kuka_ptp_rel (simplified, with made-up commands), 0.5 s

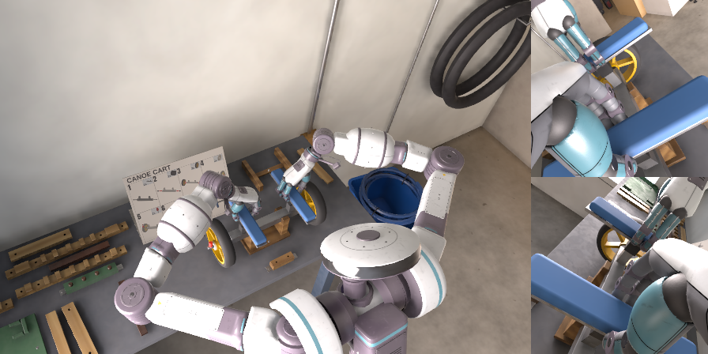R joints 113 60 -90 111 115 -62 -45, 615 -166 242, -1 0 -100, 1 100 0, 41, tips 21 28 153, 33 89 154, 9 89 154. L joints 98 46 -71 112 99 -69 -29, 616 53 240, 1 2 -100, 0 100 2, 41, tips 22 -27 153, 33 -88 155, 9 -89 154. Torso joints 479. Base. Camera -267 619 1758, 51 -37 -77, -51 -86 8

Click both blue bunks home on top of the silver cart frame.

R: PTP_REL {A1 -2.26, A2 -0.19, A3 -0.33, A4 -0.36, A5 -1.34, A6 1.46, A7 -0.97}
R: GRIP(26.3)
R: SET_middle({middle_x 0.8, middle_y 0.0, middle_z 0.9})
L: PTP_REL {A1 -1.93, A2 -0.13, A3 -0.59, A4 -0.49, A5 -1.49, A6 1.20, A7 -1.05}
L: GRIP(26.3)
